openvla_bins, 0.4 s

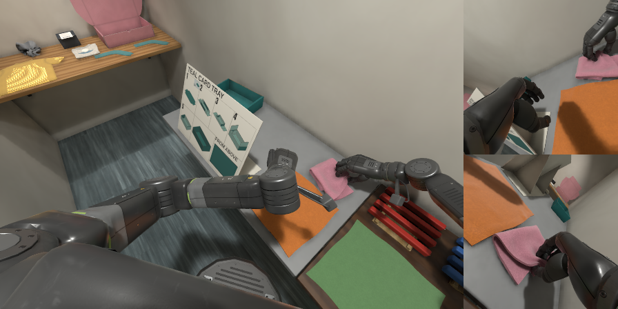R 422 84 709, -7 42 91, -77 -60 22, 18, tips 15 31 124, 21 64 126, 4 64 125, -13 61 121, -27 64 110. L 151 54 575, 3 36 93, -38 87 -32, 40, tips 15 -19 124, 21 -74 125, 4 -75 125, -13 -75 121, -27 -76 109. Base. Head 14 52. Camera 1443, 0 -61 -79

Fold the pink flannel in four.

123 124 128 128 128 128 0 131 157 116 127 114 122 129 120 126 128 125 128 128 125 128 128 128 128 128 128 128 105 128 128 128 128 128 128 128 128 128 128 128 128 128 128 128 128 128 128 128 128
